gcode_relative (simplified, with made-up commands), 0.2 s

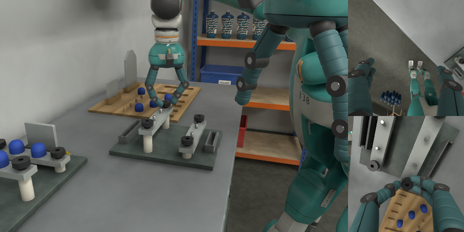R 446 -225 945, -1 0 -100, 96 -26 -1, 21, tips 0 -19 145, 12 18 147, -12 21 147. L 508 232 1076, 0 0 -100, 0 -100 0, 126, tips 0 75 145, 12 -74 147, -12 -74 147. Base. Camera 736 435 1180, -40 -84 -36, -91 42 2

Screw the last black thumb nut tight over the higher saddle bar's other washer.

T1 G91 G1 X-0.1 Y-3.8 Z16.7 A0.0 B0.0 C-0.8 S27.0
T1 M100 (thumb) 0.0 -3.7 -0.7
T1 M100 (index) 0.0 3.1 -0.5
T1 M100 (middle) 0.0 2.9 -0.5
